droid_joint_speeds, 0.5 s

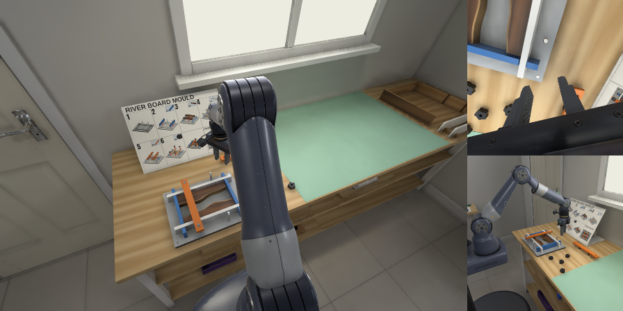R joints 10 49 70 0 61 48, 584 -93 896, -1 1 -100, 85 52 0, 40. Torso joints 496. Base. Camera 15 119 1524, 64 -30 -71, -42 -91 0

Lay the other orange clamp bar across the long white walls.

[0.22, 0.58, -0.97, 0.01, 0.39, 0.71, 0.64, 0.000, 0.000, 0.000, 0.000]
